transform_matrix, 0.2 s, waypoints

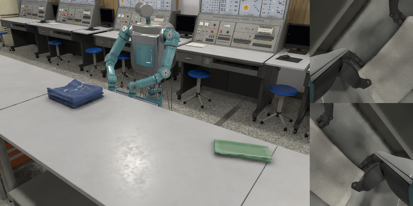R 430 -118 613, -44 -2 -90, 90 4 -44, 52, tips 15 13 124, 21 80 126, 4 80 125. L 438 89 613, -43 6 -90, -89 12 44, 53, tips 15 -13 124, 21 -80 125, 4 -81 125. Base. Camera 1922 1385 1598, -74 -53 -42, -58 81 0
right matrix: -0.048 0.897 -0.439 0.430 0.999 0.041 -0.024 -0.118 -0.003 -0.440 -0.898 0.613; gripper: 0.052; thumb: 0.015 0.013 0.124; index: 0.021 0.080 0.126; middle: 0.004 0.080 0.125
left matrix: -0.133 -0.891 -0.434 0.438 -0.991 0.120 0.058 0.089 0.000 0.438 -0.899 0.613; gripper: 0.053; thumb: 0.015 -0.013 0.124; index: 0.021 -0.080 0.125; middle: 0.004 -0.081 0.125
base: 0.000 0.000 0.000

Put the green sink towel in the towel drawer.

right matrix: -0.048 0.902 -0.428 0.433 0.999 0.042 -0.022 -0.117 -0.002 -0.429 -0.903 0.614; gripper: 0.053; thumb: 0.015 0.013 0.125; middle: 0.004 0.081 0.125
left matrix: -0.133 -0.896 -0.423 0.441 -0.991 0.119 0.060 0.090 -0.003 0.427 -0.904 0.614; thumb: 0.015 -0.014 0.124
